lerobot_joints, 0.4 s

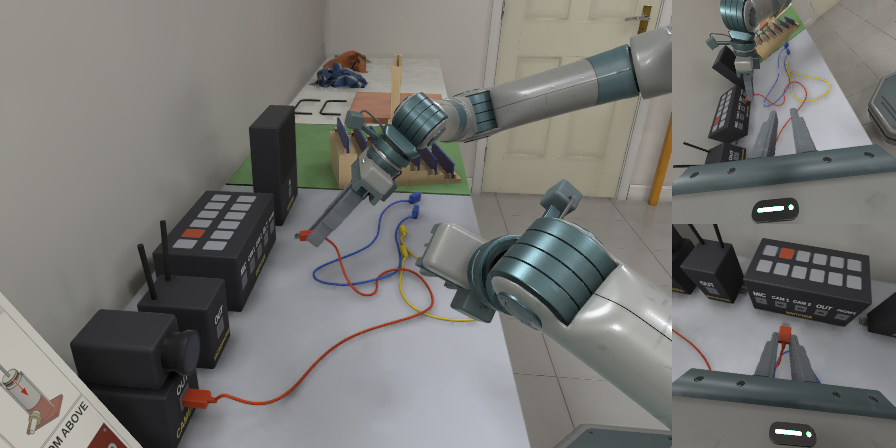R joints 66 18 -70 99 -147 84 67, 741 2 95, 64 13 -76, 11 -99 -8, 20. L joints 27 61 -18 116 -72 65 -74, 545 247 179, 24 -83 -51, -89 2 -45, 24. Torso joints 666. Base. Camera 599 839 533, 11 -89 -44, -99 -13 0
{"right_j1.pos": 65.8, "right_j2.pos": 17.9, "right_j3.pos": -70.2, "right_j4.pos": 99.2, "right_j5.pos": -147.3, "right_j6.pos": 84.2, "right_j7.pos": 66.7, "right_grip.pos": 15, "left_j1.pos": 26.9, "left_j2.pos": 60.6, "left_j3.pos": -17.7, "left_j4.pos": 115.8, "left_j5.pos": -71.6, "left_j6.pos": 64.6, "left_j7.pos": -73.6, "left_grip.pos": 18, "t1.pos": 666.2, "forward.pos": 0.0, "left.pos": 0.0, "turn_left.pos": 0.0}

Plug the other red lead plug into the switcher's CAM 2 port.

{"right_j1.pos": 64.2, "right_j2.pos": 15.3, "right_j3.pos": -73.8, "right_j4.pos": 91.1, "right_j5.pos": -157.6, "right_j6.pos": 82.0, "right_j7.pos": 69.8, "right_grip.pos": 0, "left_j1.pos": 26.9, "left_j2.pos": 60.6, "left_j3.pos": -17.7, "left_j4.pos": 115.8, "left_j5.pos": -71.6, "left_j6.pos": 64.6, "left_j7.pos": -73.6, "left_grip.pos": 18, "t1.pos": 666.2, "forward.pos": -0.1, "left.pos": -0.1, "turn_left.pos": 0.0}
